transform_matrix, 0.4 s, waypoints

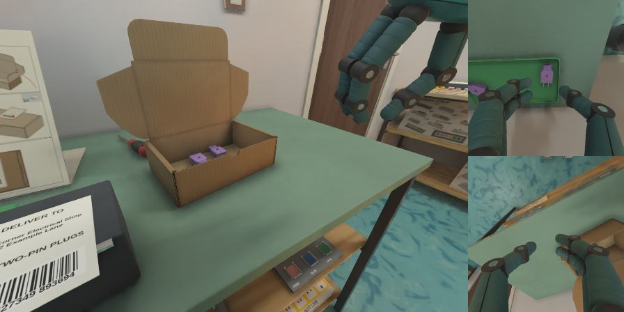R 397 -207 167, 20 8 -98, -1 100 8, 30, tips 0 -24 145, 12 23 146, -12 23 147. L 171 657 98, -7 12 -99, -95 -32 2, 42, tips 0 30 145, 12 -29 147, -12 -29 147. Base. Head -7 28. Camera 194 -11 220, 88 -10 -47, -12 -99 0
right matrix: -0.979 -0.008 0.205 0.397 0.007 0.997 0.076 -0.207 -0.205 0.076 -0.976 0.167; gripper: 0.030; thumb: 0.000 -0.024 0.145; index: 0.012 0.023 0.146; middle: -0.012 0.023 0.147
left matrix: 0.313 -0.947 -0.066 0.171 -0.940 -0.319 0.120 0.657 -0.135 0.025 -0.991 0.098; gripper: 0.042; thumb: 0.000 0.030 0.145; index: 0.012 -0.029 0.147; middle: -0.012 -0.029 0.147
base: 0.000 0.000 0.000
head: -0.118 0.488

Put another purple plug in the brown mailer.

right matrix: -0.979 -0.008 0.204 0.397 0.007 0.997 0.076 -0.207 -0.204 0.075 -0.976 0.166; thumb: 0.000 -0.025 0.145; index: 0.012 0.022 0.146; middle: -0.012 0.023 0.146
left matrix: 0.320 -0.945 -0.067 0.165 -0.937 -0.327 0.128 0.667 -0.143 0.022 -0.990 0.076; middle: -0.012 -0.028 0.146
